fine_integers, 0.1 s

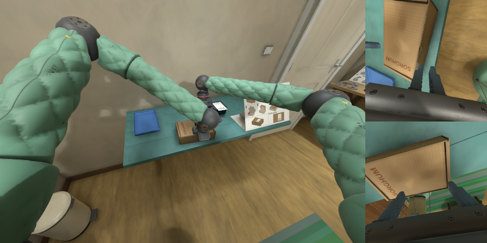R 780 -67 145, -28 -7 -96, 26 -96 -1, 96. L 631 -37 125, 42 12 -90, -86 -26 -44, 15. Base. Head 4 39. Camera 150 13 617, 77 6 -64, 8 -100 0
77952,-6736,14529,30475,4091,-4533,9586,63109,-3688,12452,-22080,16442,-3868,1454,0,0,0,764,6777

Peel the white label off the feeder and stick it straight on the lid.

79323,-9663,15739,31544,2931,-3550,9047,63073,-3754,12462,-22075,16438,-3864,1454,-5,4,3,762,6777
